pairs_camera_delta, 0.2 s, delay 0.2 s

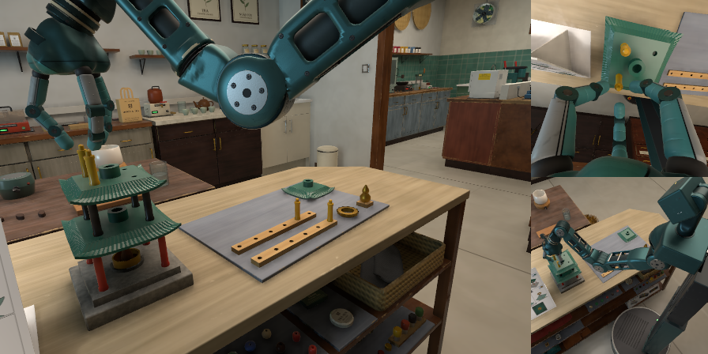R -269 -58 474, 3 95 30, 95 -12 28, 36, tips 0 -26 152, 22 13 152, -23 13 152. Base. Camera 360, -4 -95 -30

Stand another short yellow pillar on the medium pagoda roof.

position x=+54 y=-14 z=+38 rotation rx=+0.5 ry=+5.9 rz=+1.3 grip=-1 thumb thumb_x=+0 thumb_y=+1 thumb_z=+0 index index_x=+1 index_y=+0 index_z=+0 middle middle_x=+0 middle_y=+0 middle_z=+0 | base forward=+0 left=+0 turn_left=+0.0
